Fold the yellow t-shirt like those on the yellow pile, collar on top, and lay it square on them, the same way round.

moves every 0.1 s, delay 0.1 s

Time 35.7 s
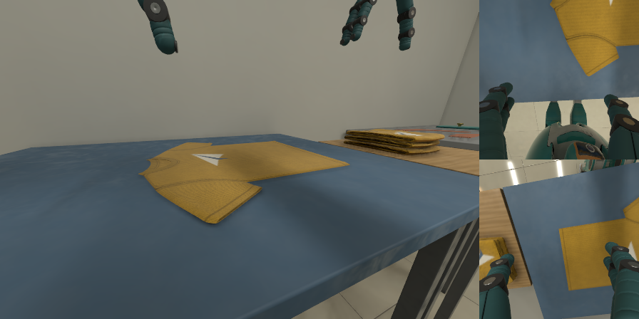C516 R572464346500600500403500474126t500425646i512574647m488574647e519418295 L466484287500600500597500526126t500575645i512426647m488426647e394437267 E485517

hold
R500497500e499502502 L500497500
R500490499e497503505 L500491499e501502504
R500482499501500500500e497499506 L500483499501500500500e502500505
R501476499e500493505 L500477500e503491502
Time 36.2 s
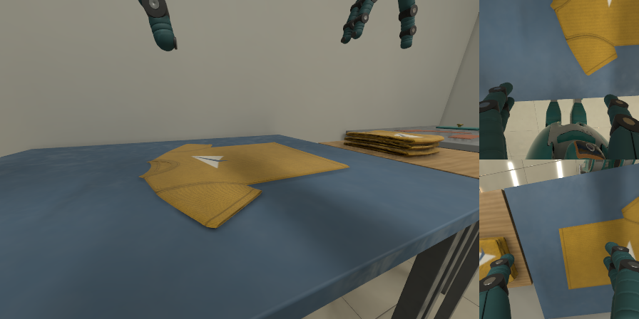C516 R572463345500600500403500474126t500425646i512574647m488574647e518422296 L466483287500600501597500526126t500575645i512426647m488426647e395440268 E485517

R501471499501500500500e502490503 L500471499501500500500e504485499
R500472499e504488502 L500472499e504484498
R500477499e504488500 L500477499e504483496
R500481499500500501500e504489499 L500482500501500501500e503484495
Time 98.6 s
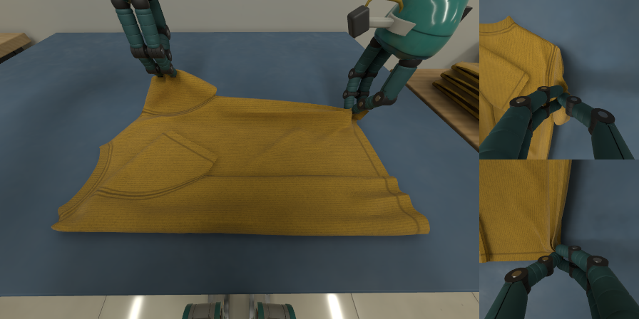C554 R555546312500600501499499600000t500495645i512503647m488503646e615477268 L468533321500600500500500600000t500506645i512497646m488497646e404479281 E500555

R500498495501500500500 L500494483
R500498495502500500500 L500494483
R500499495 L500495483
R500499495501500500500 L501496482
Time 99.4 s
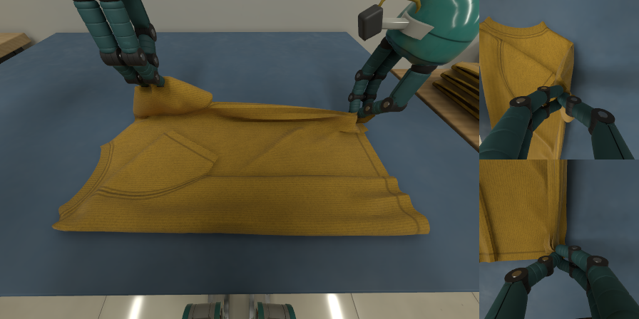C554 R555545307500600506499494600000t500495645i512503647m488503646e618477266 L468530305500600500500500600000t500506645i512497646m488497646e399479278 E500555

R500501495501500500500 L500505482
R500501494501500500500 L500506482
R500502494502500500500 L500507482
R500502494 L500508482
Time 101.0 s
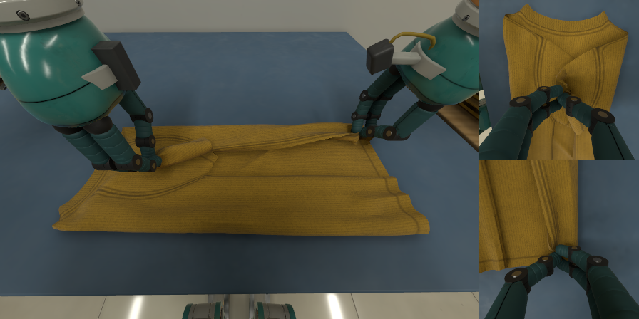C554 R555549300500599516499484599000t500495645i512503647m488503646e622479260 L469545281500600499500501600000t500506645i512497646m488498646e395490271 E500555

R501501499 L500504498
R501501500 L500503499
R500501500
hold
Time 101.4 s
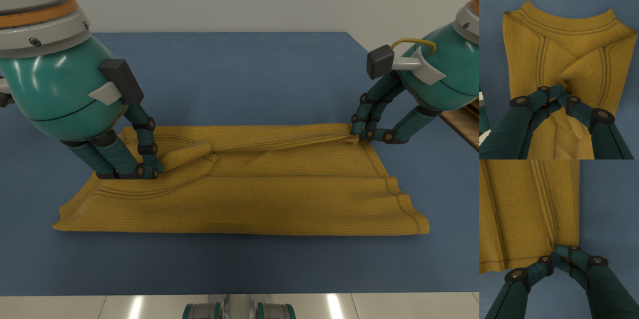C554 R555550299500599517499483599000t500495645i512503647m488503646e622479260 L469547280500600499500501600000t500506645i512497646m488498646e394491270 E500555

hold
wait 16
R500500498501500500500 L500500499
R500500496502500500500 L500500498
R500501494503500500500 L500501497
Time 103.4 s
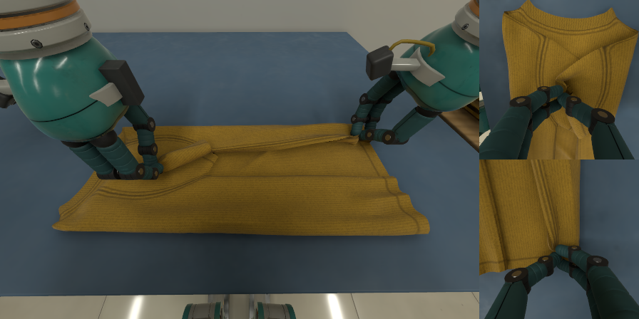C554 R555550299500598518499482598000t500495645i512503647m488503646e623479259 L469547280500600499500501600000t500506645i512497646m488498646e394491270 E500555

R500501493503500500500 L500502497
R500501493503500500500e503498497 L500502496
R500501493502500500500 L500501496
R500500494502500500500 L500501497501500500500
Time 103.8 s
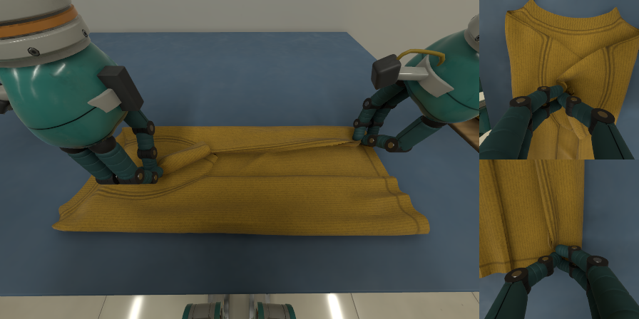C554 R555550296500597522499478597000t500495645i512503647m488503646e624479258 L469547279500600499500501600000t500506645i512497646m488498646e394492270 E500555

R501501495502500500500 L500501498
hold
R500500499
hold
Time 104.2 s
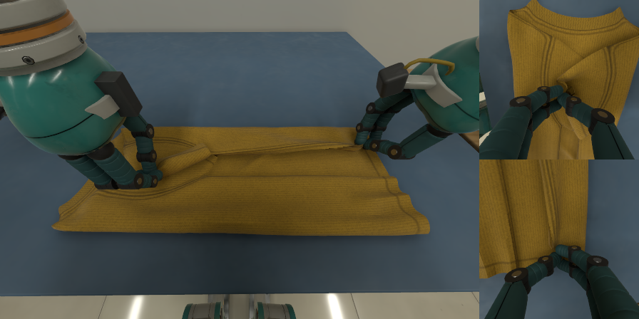C554 R555550294500597524499476597000t500495645i512503647m488503646e625479257 L469548278500600500500500600000t500506645i512498646m488498646e394492269 E500555

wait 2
Rt500524484i500480488m500482489 L500500499t500475484i500519489m500519489
R500500499t500507494i500496495m500498496 Lt500492494i500503496m500503496
R500500498t500486500i500516499m500516500 L500500498499500500500t500513500i500484500m500484500
R500500497499500500500t500478501i500522500m500522501 L500500497t500521501i500478501m500478501
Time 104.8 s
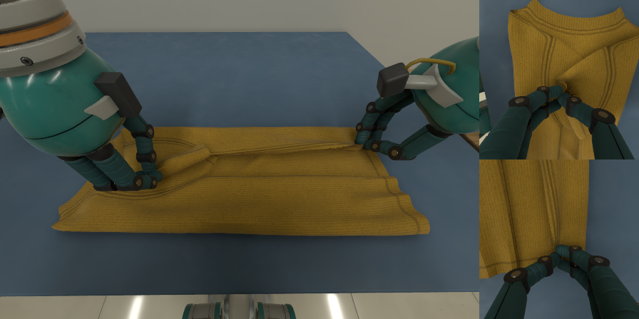C554 R555550294500597524499476597000t500493643i512507645m488507645e625479257 L469548277500600500500500600000t500508644i512494645m488494645e394492269 E500555

R500500497t500476502i500523501m500523502 L500500497t500523502i500476501m500476501
R500499497499500500500t500488501i500513501m500512501 L500500497499500500500t500512501i500487501m500487501
R500500497i500504500m500504500 L500500497t500503500i500495500m500495500
R500500497499500500500t500501500 L500500497499500500500
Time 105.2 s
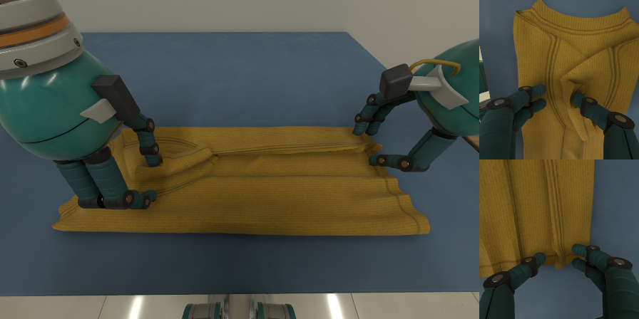C554 R555550293500597523499477597038t500472646i512527646m488527647e625479256 L469548276500600499500501600037t500528646i512473647m488473647e394492269 E500555

R500500496 L500500496499500500500i500501500m500501500
R500499496499500500500 L500499496499500500500
R500499495498500500500 L500499496498500500500
R500499495 L500499496
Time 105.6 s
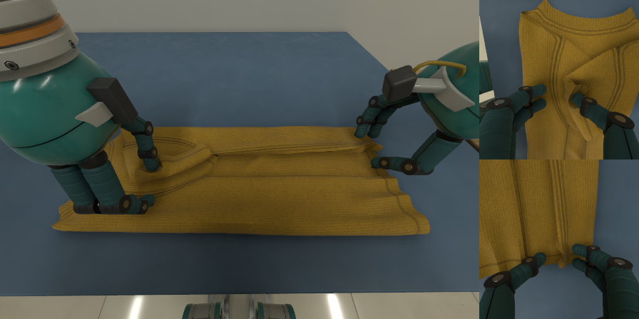C554 R555550291500598521499479598037t500473646i512526646m488526646e625479256 L469547274500600497500503600036t500527646i512474647m488474647e394493269 E500555

R500499495499500500500 L500500495498500500500
R500499494498500500500 L500499493497500500500
R500498493 L500499492497500500500
R500498493498500500500 L500498492496500500500
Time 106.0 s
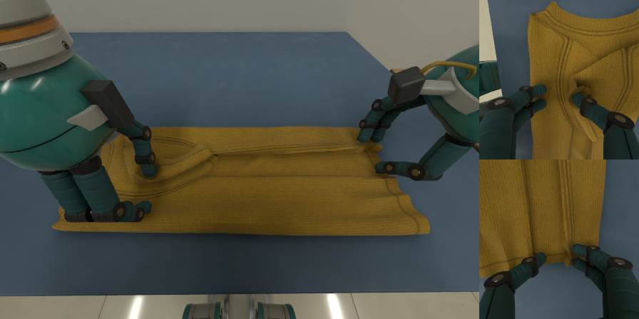C554 R555549288500598519499481598037t500473646i512526646m488526646e626479256 L469547271500600493500507600036t500527646i512474647m488474647e394493269 E500555

R500498493 L500498492496500500500
R500497493498500500500 L500498493497500500500
R500497493498500500500 L500497494497500500500
R500497494498500500500 L499497495
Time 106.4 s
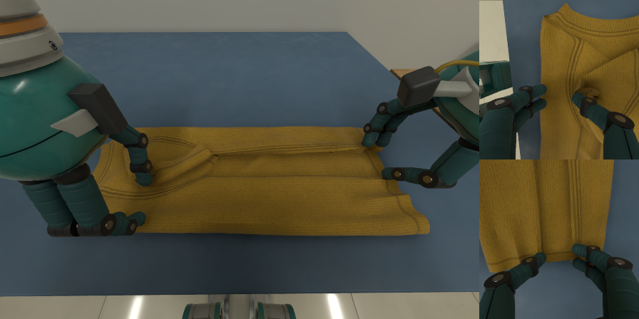C554 R555548285500599516499484599037t500473646i512526646m488526646e626478255 L469546268500599488500512599036t500527646i512474647m488474647e394493269 E500555

R500497495498500500500 L499497496498500500500
R500495496498500500500 L499496497
R500493497498500500500 L499493498
R500492497498500500500 L499491498
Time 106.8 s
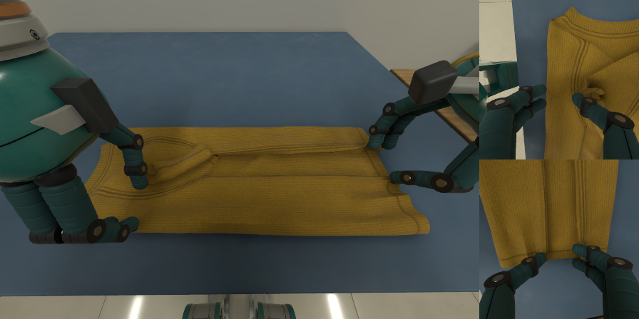C554 R555546283500599513499487599037t500473646i512526646m488526646e626476255 L468544266500599486500514599036t500527646i512474647m488474647e394492269 E500555

R500490497 L499489498
R500488497498500500500 L499487498
R500486497 L499485499
R500485498499500500500 L499484499
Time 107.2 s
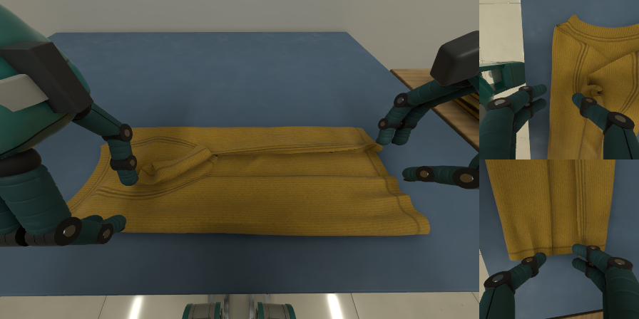C554 R555540281500599511499489599037t500473646i512526646m488526646e627473256 L468538266500599486500514599036t500527646i512474647m488474647e393489270 E500555

R500484499498500500500 L499483499
R500485499 L499483500
R500491500 L499489500
R500497500
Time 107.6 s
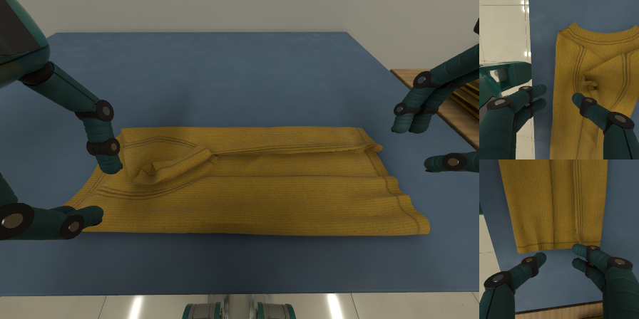C554 R555535281500600509499491600037t500473646i512526646m488526646e627470256 L467532266500599486500514599036t500527646i512474647m488474647e393486272 E500555

hold
hold
L500500503501500500500t500496500i500504500m500504500
L501500505t500495500i500505500m500505500
L502501509502500500500t500495500i500505500m500505500
